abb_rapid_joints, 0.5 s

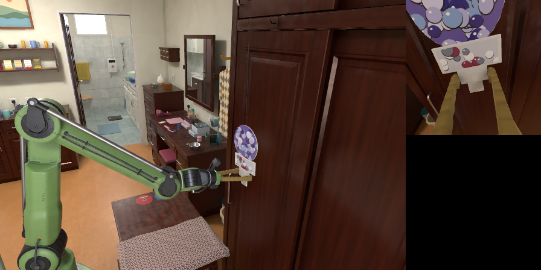R joints 55 10 128 50 15 -55, 556 -623 1206, 72 -67 -18, -67 -74 7, 71. Torso joints 220. Camera -425 -784 1782, 88 31 -37, 34 -94 0
MoveAbsJ [54.5,10.5,127.5,50.4,15.4,-54.9], vmax, fine, tool0;
g_MoveTo 70.6;
Set_torso [219.8];

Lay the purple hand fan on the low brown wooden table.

MoveAbsJ [57.8,9.4,130.1,60.1,30.7,-82.2], vmax, fine, tool0;
g_MoveTo 63.0;
